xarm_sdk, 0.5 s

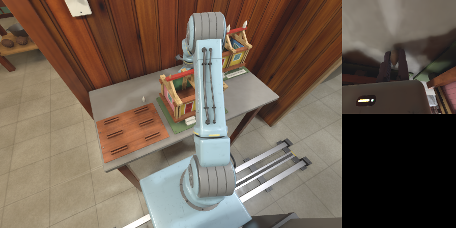R 600 -228 6, 0 1 -100, 49 -87 -1, 16. Base. Camera 6 154 610, 53 -24 -81, -42 -91 0
arm.set_servo_cartesian([599.7, -228.2, 5.6, -179.6, -0.1, 29.2])
arm.set_gripper_position(189)
base.move(0.0, 0.0, 0.0)

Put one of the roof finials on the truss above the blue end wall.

arm.set_servo_cartesian([599.2, -228.7, 37.2, -179.6, -0.2, 29.2])
arm.set_gripper_position(2)
base.move(0.0, 0.2, 0.0)
